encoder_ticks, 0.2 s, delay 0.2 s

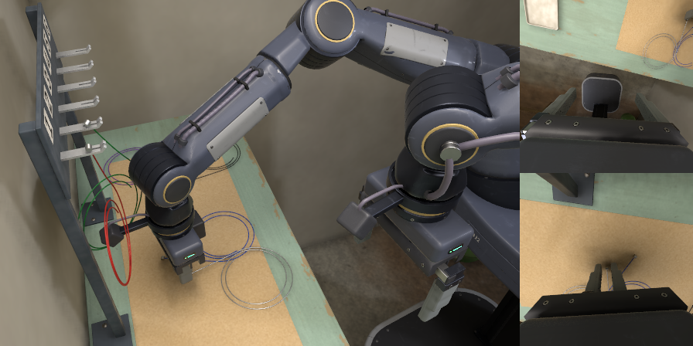R joints 17 66 26 52 -47 70 9, 644 -267 25, 0 0 -100, 7 -100 0, 17. L joints -39 38 -6 85 -14 69 41, 445 -21 214, 0 0 -100, 0 -100 0, 110. Torso joints 527. Camera 728 180 671, -33 -64 -69, -89 46 0
2239,2795,2343,2640,1513,2844,2151,17,1602,2481,1981,3018,1890,2832,2510,110,527

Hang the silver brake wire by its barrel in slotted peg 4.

2241,2807,2339,2640,1510,2831,2147,17,1602,2481,1981,3018,1890,2832,2510,110,527
